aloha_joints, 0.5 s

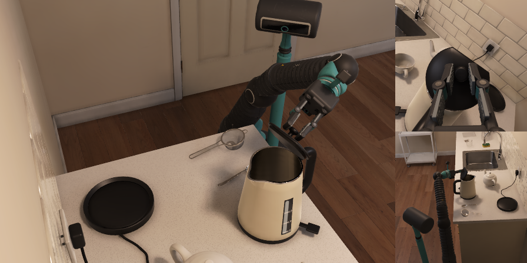R joints -53 21 35 -70 75 -159, 572 335 1187, 97 -22 -13, -13 -85 51, 23. Torso joints 136. Camera 1349 449 1824, -69 -31 -65, -40 91 -1
[-0.932, 0.364, 0.614, -1.221, 1.313, -2.773, 0.24, 0.136]

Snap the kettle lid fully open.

[-1.032, 0.366, 0.771, -1.585, 1.404, -2.650, 0.18, 0.136]
